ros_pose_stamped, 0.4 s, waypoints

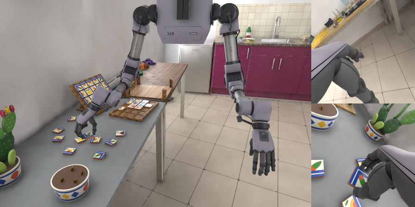R 434 -445 78, 0 0 -100, 72 -69 1, 43, tips 15 16 124, 23 75 126, 5 74 125, -11 40 59, -27 38 54. L 518 346 83, 0 0 -100, -100 0 0, 96, tips 15 12 123, 26 -105 124, 5 -106 125, -16 -106 122, -40 -102 103. Base. Camera 1287 97 676, -89 -19 -41, -20 98 -2
right_pose: {position: {x: 0.4340, y: -0.4447, z: 0.0783}, orientation: {x: 0.920, y: 0.391, z: 0.001, w: 0.002}}
right_gripper: {position: 0.0432}
right_thumb: {thumb_x: 0.0147, thumb_y: 0.0164, thumb_z: 0.1244}
right_index: {index_x: 0.0230, index_y: 0.0747, index_z: 0.1256}
right_middle: {middle_x: 0.0050, middle_y: 0.0745, middle_z: 0.1252}
right_ring: {ring_x: -0.0115, ring_y: 0.0402, ring_z: 0.0589}
right_little: {little_x: -0.0271, little_y: 0.0376, little_z: 0.0543}
left_pose: {position: {x: 0.5181, y: 0.3460, z: 0.0835}, orientation: {x: 0.707, y: -0.707, z: 0.001, w: 0.000}}
left_gripper: {position: 0.0960}
left_thumb: {thumb_x: 0.0150, thumb_y: 0.0120, thumb_z: 0.1231}
left_index: {index_x: 0.0259, index_y: -0.1054, index_z: 0.1244}
left_middle: {middle_x: 0.0050, middle_y: -0.1062, middle_z: 0.1253}
left_ring: {ring_x: -0.0161, ring_y: -0.1063, ring_z: 0.1217}
left_little: {little_x: -0.0397, little_y: -0.1020, little_z: 0.1032}
base: {forward: 0.0000, left: 0.0000, turn_left: 0.000}

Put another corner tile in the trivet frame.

right_pose: {position: {x: 0.3100, y: -0.4409, z: 0.0774}, orientation: {x: 0.972, y: 0.237, z: 0.000, w: 0.000}}
right_gripper: {position: 0.0286}
right_thumb: {thumb_x: 0.0159, thumb_y: 0.0317, thumb_z: 0.1222}
right_index: {index_x: 0.0221, index_y: 0.0672, index_z: 0.1243}
right_middle: {middle_x: 0.0050, middle_y: 0.0669, middle_z: 0.1232}
right_ring: {ring_x: -0.0116, ring_y: 0.0420, ring_z: 0.0557}
right_little: {little_x: -0.0272, little_y: 0.0390, little_z: 0.0521}
left_pose: {position: {x: 0.5179, y: 0.3461, z: 0.0834}, orientation: {x: 0.708, y: -0.707, z: 0.001, w: 0.000}}
base: {forward: -0.0004, left: 0.0001, turn_left: 0.000}
